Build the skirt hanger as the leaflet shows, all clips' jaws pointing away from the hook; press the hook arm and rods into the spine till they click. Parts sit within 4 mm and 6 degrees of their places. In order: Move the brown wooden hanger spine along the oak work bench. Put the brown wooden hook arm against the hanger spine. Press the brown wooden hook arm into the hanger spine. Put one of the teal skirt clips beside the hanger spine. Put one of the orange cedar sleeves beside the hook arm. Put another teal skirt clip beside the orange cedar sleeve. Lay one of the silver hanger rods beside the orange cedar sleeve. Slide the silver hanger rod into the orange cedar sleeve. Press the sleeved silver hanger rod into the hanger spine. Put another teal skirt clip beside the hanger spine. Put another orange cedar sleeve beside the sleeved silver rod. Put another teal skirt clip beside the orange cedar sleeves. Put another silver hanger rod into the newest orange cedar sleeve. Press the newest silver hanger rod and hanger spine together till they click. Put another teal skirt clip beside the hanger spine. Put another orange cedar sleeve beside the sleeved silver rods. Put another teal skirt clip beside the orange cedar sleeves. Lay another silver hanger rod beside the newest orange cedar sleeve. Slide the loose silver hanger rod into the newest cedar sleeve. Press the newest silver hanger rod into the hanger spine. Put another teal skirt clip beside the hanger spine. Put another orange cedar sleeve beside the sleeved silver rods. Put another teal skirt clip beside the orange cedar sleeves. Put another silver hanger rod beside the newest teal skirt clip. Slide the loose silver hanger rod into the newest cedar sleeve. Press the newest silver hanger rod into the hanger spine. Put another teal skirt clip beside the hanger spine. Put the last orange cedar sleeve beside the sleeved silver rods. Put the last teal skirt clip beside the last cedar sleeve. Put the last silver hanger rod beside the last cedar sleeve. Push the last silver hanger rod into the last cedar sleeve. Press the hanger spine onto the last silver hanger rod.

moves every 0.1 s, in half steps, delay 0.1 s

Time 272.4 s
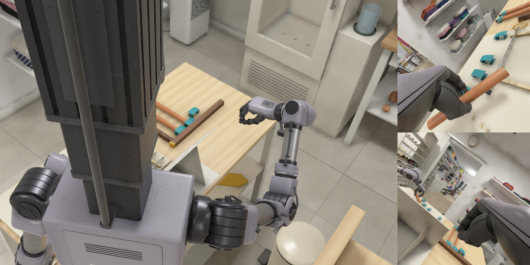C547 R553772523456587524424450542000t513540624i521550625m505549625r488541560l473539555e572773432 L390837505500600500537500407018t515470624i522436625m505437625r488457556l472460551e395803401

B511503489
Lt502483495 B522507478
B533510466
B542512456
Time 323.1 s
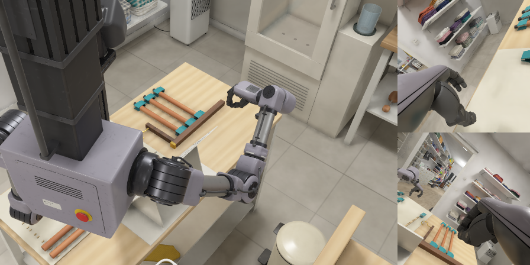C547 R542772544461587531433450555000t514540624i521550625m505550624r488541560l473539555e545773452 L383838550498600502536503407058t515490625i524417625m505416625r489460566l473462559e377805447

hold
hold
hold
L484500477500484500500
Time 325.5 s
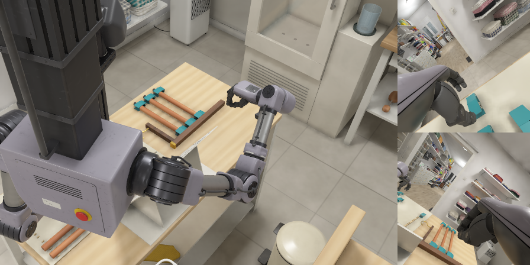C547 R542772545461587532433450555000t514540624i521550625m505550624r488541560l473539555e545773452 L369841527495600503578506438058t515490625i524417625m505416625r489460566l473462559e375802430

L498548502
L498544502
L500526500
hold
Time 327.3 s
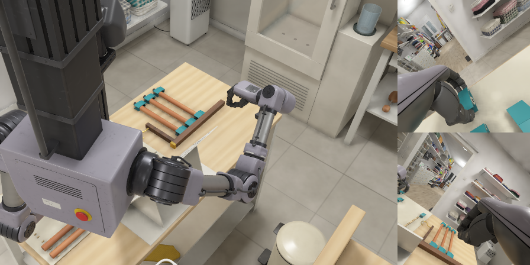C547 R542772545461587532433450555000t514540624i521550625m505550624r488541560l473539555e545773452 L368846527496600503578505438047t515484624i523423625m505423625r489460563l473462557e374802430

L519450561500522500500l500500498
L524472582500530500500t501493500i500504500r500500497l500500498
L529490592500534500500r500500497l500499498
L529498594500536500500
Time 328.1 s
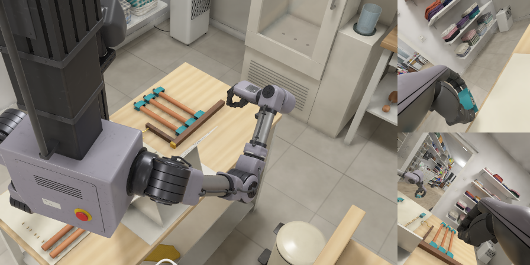C547 R542772545461587532433450555000t514540624i521550625m505550624r488541560l473539555e545773452 L379837563498600504542504409046t515485624i523424625m505423625r488459558l473461553e375804457

L505500518r500499499l500499499
hold
hold
B501500499
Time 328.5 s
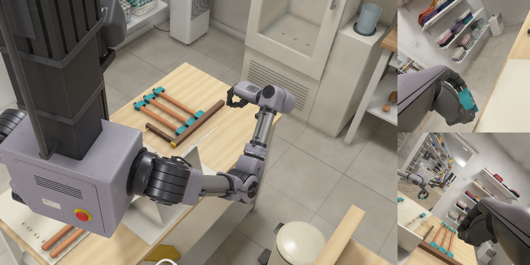C547 R542772545461587532433450555000t514540624i521550625m505550624r488541560l473539555e545773452 L380837567499600504537504407046t515485624i523424625m505423625r488458557l472460552e375804463

B505499492
B512496479
B520493465
L506500503 B527489452
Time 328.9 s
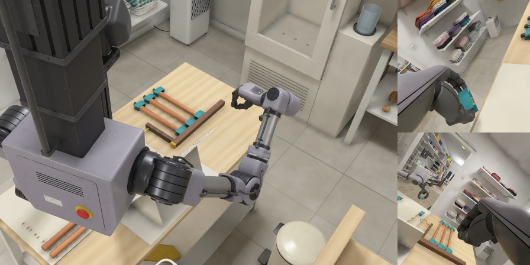C547 R552772542463587534436450559000t514540624i521550625m505550624r488541560l473539555e550774450 L392837574499600505531505405046t515485624i523424625m505423625r488458557l472460552e381804470

B532487442
B536485434
B539484430
B540483428
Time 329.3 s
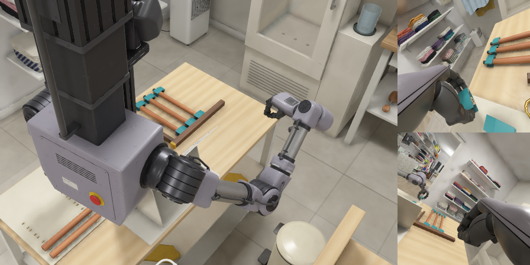C547 R580772531470587540447450568000t514540624i521550625m505550624r488541560l473539555e561773442 L428838590500600505515505401046t515485624i523424625m505423625r488458557l472460552e396804486

B538484431
B534486438
B529488447
B523491457
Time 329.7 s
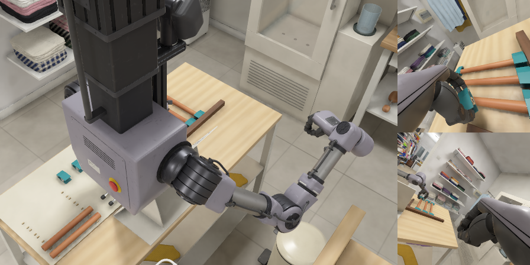C547 R612772512478587545462450578000t514540624i521550625m505550624r488541560l473539555e575773428 L475837600500600505495505400046t515485624i523424625m505423625r488458557l472460552e423804506

B516494470
B508497486
hold
hold
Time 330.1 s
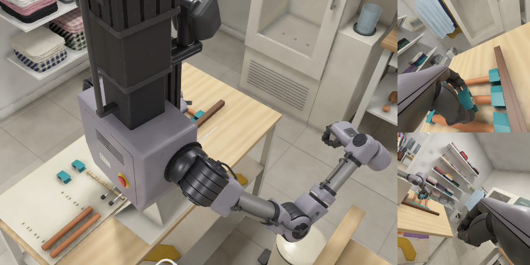C547 R623772503482587547468450580000t514540624i521550625m505550624r488541560l473539555e580773421 L492838602501600505487505401046t515485624i523424625m505423625r488458557l472460552e437804513

hold
hold
L506500506500502500500
L529500526502514499500
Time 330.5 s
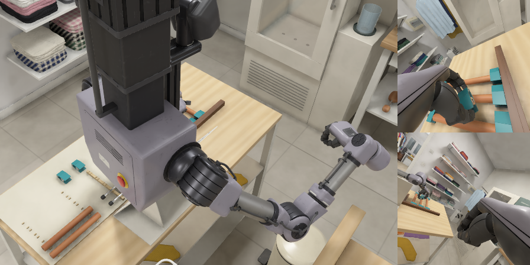C547 R622772503482587546468450580000t514540624i521550625m505550624r488541560l473539555e580773421 L492838602501600504487505401046t515485624i523424625m505423625r488458557l472460552e436804513

L559500550501528497500
L572498562501534497500
L572498565502536496500
L571500563502536496500
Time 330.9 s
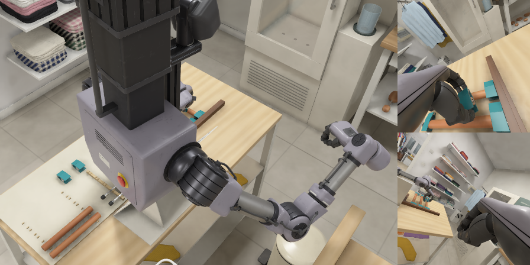C547 R622772503482587546468450580000t514540624i521550625m505550624r488541560l473539555e580773421 L506838615504600505463506407046t515485624i523424625m505423625r488458557l472460552e446800525

L571500561502534496500
L570508559501534494500
L564522556499532496500
L539546537502520499500
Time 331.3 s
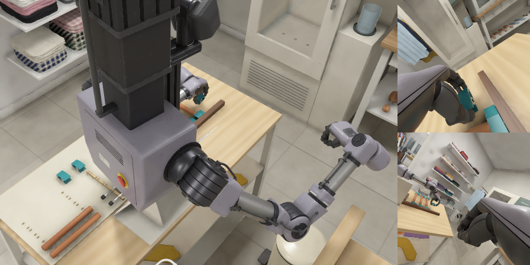C547 R622772503482587546468450580000t514540624i521550625m505550624r488541560l473539555e580773421 L521840627508600503442507419046t515485624i523424625m505423625r488458557l472460552e459791539

L517564515502508499500
L503548498
L499516498
hold
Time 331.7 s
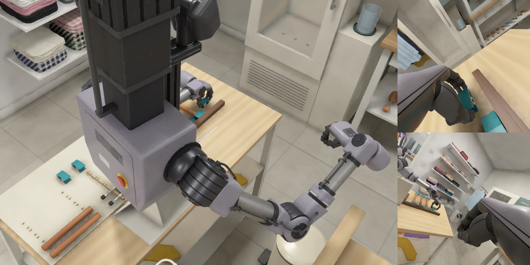C547 R622772503482587546468450580000t514540624i521550625m505550624r488541560l473539555e580773421 L524849629509600503439508421046t515485624i523424625m505423625r488458557l472460552e463789541

hold
L499502498
hold
hold
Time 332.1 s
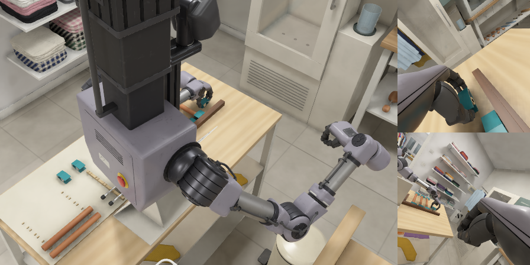C547 R622772503482587546468450580000t514540624i521550625m505550624r488541560l473539555e580773421 L523849629508600503439508421046t515485624i523424625m505423625r488458557l472460552e463789541

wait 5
L497510499
L497520499
L500520500
L500514500
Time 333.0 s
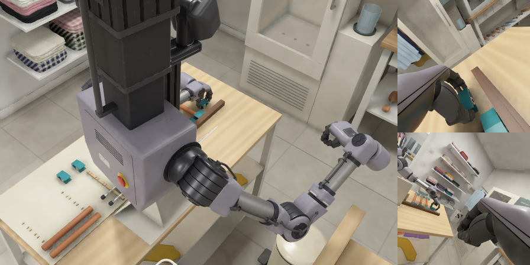C547 R622772503482587546468450580000t514540624i521550625m505550624r488541560l473539555e580773421 L523851629508600503439508421046t515485624i523424625m505423625r488458557l472460552e463789541

L500508500
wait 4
Lt500497500i500502500m500502500
Lt500501500i500501500m500501500
Li500499500m500499500
Lt500501500
Lt500501500i500498500m500498500
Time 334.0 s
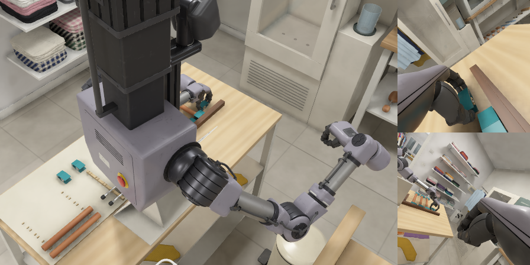C547 R622772503482587546468450580000t514540624i521550625m505550624r488541560l473539555e580773421 L523853629508600503439508421049t515486624i523422626m505422625r488458557l472460552e464788542

hold
Lt500505500i500495500m500495500
Lt500506500i500495500m500495500r500501504l500501503
Lt500506500r500501505l500501504
Lt500505500r500501506l500501505
L497484499r500501505l500501504
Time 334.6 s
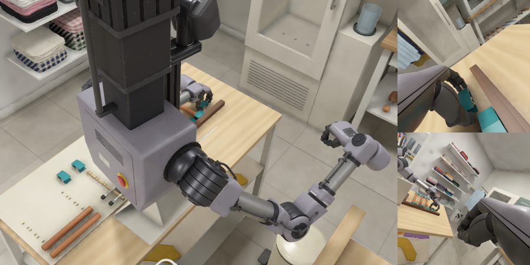C547 R622772503482587546468450580000t514540624i521550625m505550624r488541560l473539555e580773421 L523853629508600503439508421058t515490624i524417626m505417625r488459560l473461554e464788542

L496456498r500501504l500501503
L489436491500498500500t500498500l500501502
L477428479500490500500t500497500
L459446460498480501500
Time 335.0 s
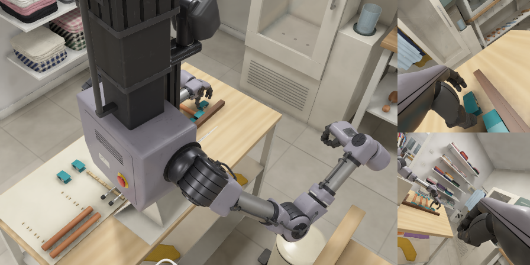C547 R622772503482587546468450580000t514540624i521550625m505550624r488541560l473539555e580773421 L522845628509600504439508421062t515493624i524417626m505417625r489460565l473462559e460791540

L441474440498470501500t500498500
L432496430496466501500
L428502428496464501500
L428500430497464502500
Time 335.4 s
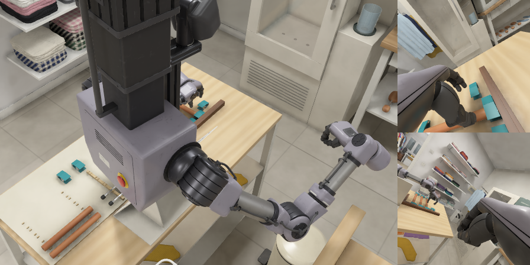C547 R622772503481587546468450580000t514540624i521550625m505550624r488541560l473539555e580773421 L509837615507600504460507409059t515490624i524417626m505417625r489460566l473462559e444801524

L429502429497464502500
L431502428497464502500
L430502427497464502500
L448502446497474502500
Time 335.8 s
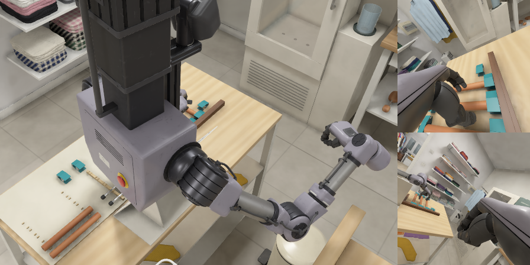C547 R622772503481587546468450580000t514540624i521550625m505550624r488541560l473539555e580773421 L495837601506600504483505402059t515490624i524417626m505417625r489460566l473462559e436804513

L473502474497486502500
L495500496498496501500
L501500502
hold
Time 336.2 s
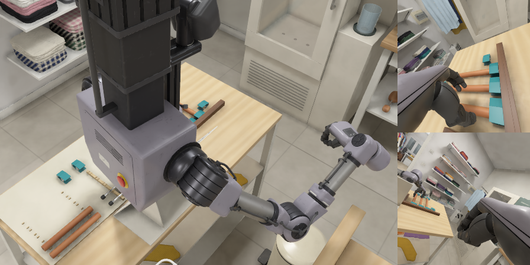C547 R622772503482587546468450580000t514540624i521550625m505550624r488541560l473539555e580773421 L488837594504600503495503400059t515490624i524417626m505417625r489460566l473462559e432804506

B497499502
B491496505
B482491511
B473486516
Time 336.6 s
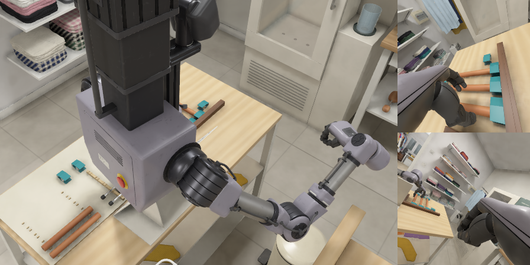C547 R621772503481587546467450580000t514540624i521550625m505550624r488541560l473539555e579773420 L486837593504600503495503400059t515490624i524417626m505417625r489460566l473462559e431804504

B464481522
B457478526
B451475529
B447472532
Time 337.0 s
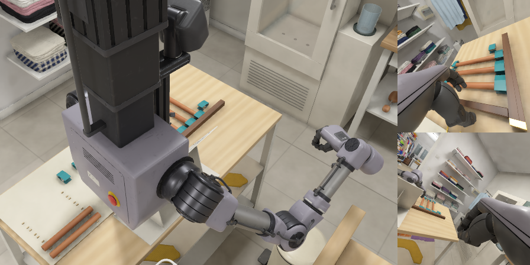C547 R610772496478587545461450578000t514540624i521550625m505550624r488541560l473539555e574773409 L469838575504600503503503400059t515490624i524417626m505417625r489460566l473462559e419804479

B443470535
B442469535
B442469535
B443470535
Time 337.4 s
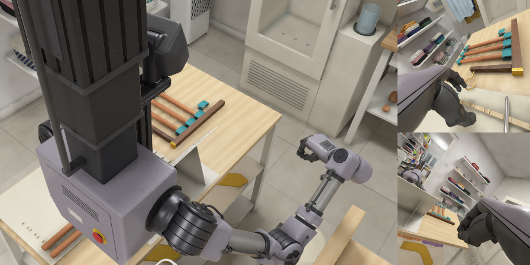C547 R597772485474587542454450574000t514540624i521550625m505550624r488541560l473539555e569773397 L449838551504600504512503401059t515490624i524417626m505417625r489460566l473462559e409804455

B446472533
B449473531
B456476527
B462480523
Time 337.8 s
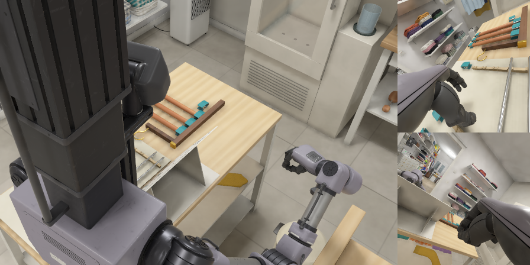C547 R583772472470587539447450569000t514540624i521550625m505550624r488541560l473539555e565773382 L430838522503600504522503403059t515490624i524417626m505417625r489460566l473462559e400804423

B470485518
B479490513
B488494508
hold
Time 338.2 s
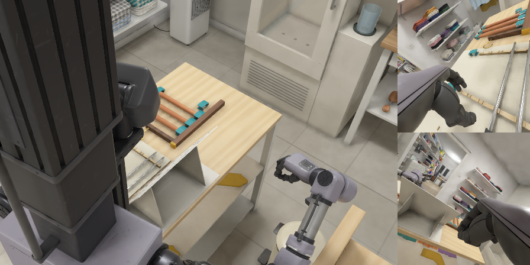C547 R577772464467587538443450565000t514540624i521550625m505550624r488541560l473539555e564773373 L420838505503600504528503404059t515490624i524417626m505417625r489460566l473462559e397804404

hold
hold
hold
hold
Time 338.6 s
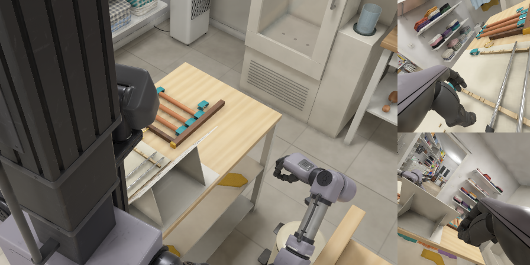C547 R576772464467587538443450565000t514540624i521550625m505550624r488541560l473539555e564773372 L420838504503600504528503404059t515490624i524417626m505417625r489460566l473462559e396804403

hold
hold
L483500463498486500500t500497500i500503500m500503500
L467500426498472500500t500494500i499506500m500506500
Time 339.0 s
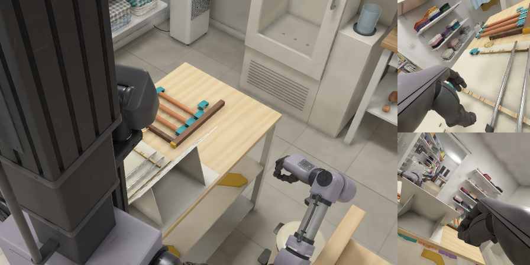C547 R576772464467587538443450565000t514540624i521550625m505550624r488541560l473539555e564773372 L419837503503600504530503405058t515490624i524417626m505417625r489460566l473462559e396804403

L459502411498466500500t500491500i499509500m500509500
L460502415498466500500t500489500i499510500m500511500
L461500417496468501500t500490500i499505500m500505500
L460500415496468501500t500497500i499506500m500505500
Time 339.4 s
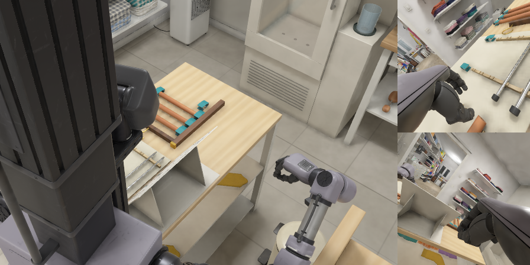C547 R576772464467587538443450565000t514540624i521550625m505550624r488541560l473539555e564773372 L411838484502600503552502415038t515480624i523427626m505427625r489460566l473462559e395804388

L460500415497466503500t500497500m500504500
L460504415497466503500t500499500i500502500m500502500
L465514424496470501500t500493499i500504499m500504499r500499498l500500499
L469522434496474501500t500498500i500501500m500501500r500500501l500500501
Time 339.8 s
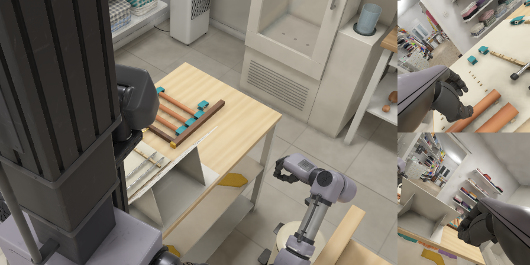C547 R576772464467587538443450565000t514540624i521550625m505550624r488541560l473539555e564773372 L402838465500600501572501431031t515476624i522431626m505431625r489460566l473462559e394801372

L482514461498484500500t500498500i500502500m500502500r500500501l500500501
L495506487t500502500i500499500m500499500l500500501
Lt500501500
Lm500499500
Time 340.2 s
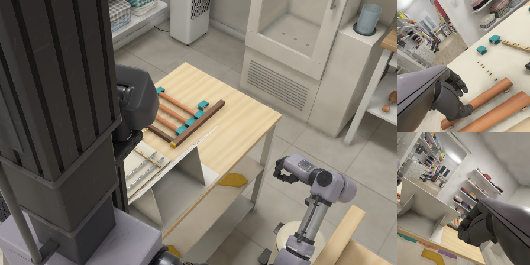C547 R576772464467587538443450565000t514540624i521550625m505550624r488541560l473539555e564773372 L399841458500600500578500438027t515474624i522432625m505432625r489460566l473462560e393798365

hold
hold
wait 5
L502520500
L502542500
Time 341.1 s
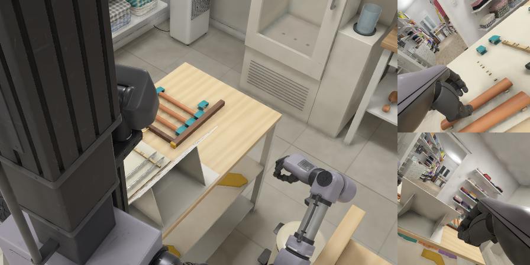C547 R576772464467587538443450565000t514540624i521550625m505550624r488541560l473539555e564773372 L399841458500600500578500438028t515475624i522432625m505431625r489460566l473462560e393798365

L500550498
L500542498
L500526500
hold
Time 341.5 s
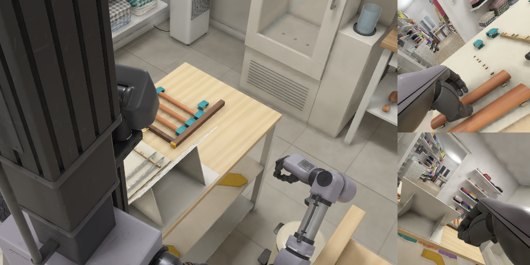C547 R576772464467587538443450565000t514540624i521550625m505550624r488541560l473539555e564773372 L399850458500600500578500438028t515475624i522432625m505431625r489460566l473462560e393798365

L500500500
hold
Lt500499500i500501500m500502500
Lt500495500i500504500m500505500
hold
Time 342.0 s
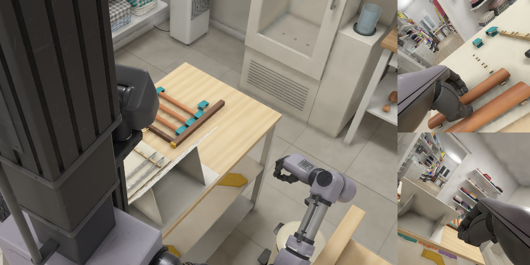C547 R576772464467587538443450565000t514540624i521550625m505550624r488541560l473539555e564773372 L399851458500600500578500438028t515475624i522432625m505432625r489460566l473462560e393798365

Li500504500m500505500
Lt500496499m500502499
Lt501483495i499507498m500508497r500500498l500500498
L500494500t503472489i499513496m500513494r500500497
